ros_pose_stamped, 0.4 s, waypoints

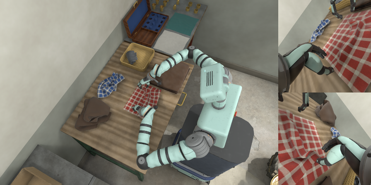R 570 -93 858, 3 3 -100, 82 57 4, 32, tips 12 17 104, 17 61 105, 3 62 106. L 514 107 852, 4 -1 -100, -97 26 -4, 43, tips 12 -12 104, 17 -68 105, 4 -67 105. Base. Camera 185 601 2148, 27 -43 -86, -89 -45 -5
right_pose: {position: {x: 0.5704, y: -0.0926, z: 0.8578}, orientation: {x: 0.461, y: 0.887, z: 0.019, w: 0.008}}
right_gripper: {position: 0.0318}
right_thumb: {thumb_x: 0.0124, thumb_y: 0.0172, thumb_z: 0.1044}
right_index: {index_x: 0.0173, index_y: 0.0610, index_z: 0.1050}
right_middle: {middle_x: 0.0032, middle_y: 0.0621, middle_z: 0.1055}
left_pose: {position: {x: 0.5144, y: 0.1067, z: 0.8515}, orientation: {x: -0.609, y: 0.793, z: -0.018, w: 0.012}}
left_gripper: {position: 0.0433}
left_thumb: {thumb_x: 0.0122, thumb_y: -0.0116, thumb_z: 0.1043}
left_index: {index_x: 0.0173, index_y: -0.0678, index_z: 0.1049}
left_middle: {middle_x: 0.0038, middle_y: -0.0672, middle_z: 0.1050}
base: {forward: 0.0000, left: 0.0000, turn_left: 0.000}

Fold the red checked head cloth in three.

right_pose: {position: {x: 0.5709, y: -0.0915, z: 0.8456}, orientation: {x: 0.500, y: 0.866, z: 0.000, w: 0.000}}
right_gripper: {position: 0.0321}
right_thumb: {thumb_x: 0.0125, thumb_y: 0.0168, thumb_z: 0.1045}
right_index: {index_x: 0.0173, index_y: 0.0612, index_z: 0.1050}
right_middle: {middle_x: 0.0032, middle_y: 0.0620, middle_z: 0.1056}
left_pose: {position: {x: 0.5149, y: 0.1046, z: 0.8365}, orientation: {x: -0.676, y: 0.737, z: -0.001, w: 0.002}}
left_gripper: {position: 0.0434}
left_thumb: {thumb_x: 0.0123, thumb_y: -0.0114, thumb_z: 0.1043}
left_index: {index_x: 0.0173, index_y: -0.0680, index_z: 0.1049}
left_middle: {middle_x: 0.0038, middle_y: -0.0672, middle_z: 0.1049}
base: {forward: 0.0000, left: 0.0002, turn_left: 0.000}
